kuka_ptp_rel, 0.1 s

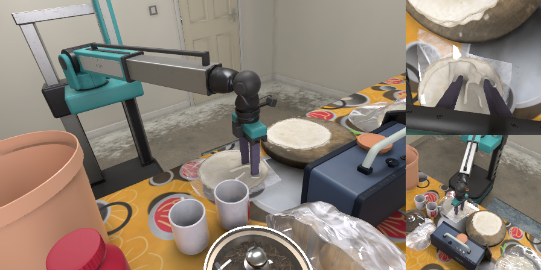R joints -24 87 339 0 -87 -56, 833 347 766, 0 0 -100, 99 -17 0, 52. Torso joints 552. Camera 1330 -21 1246, -79 35 -50, 47 87 -12

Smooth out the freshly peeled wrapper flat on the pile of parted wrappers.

GRIP(53.7)
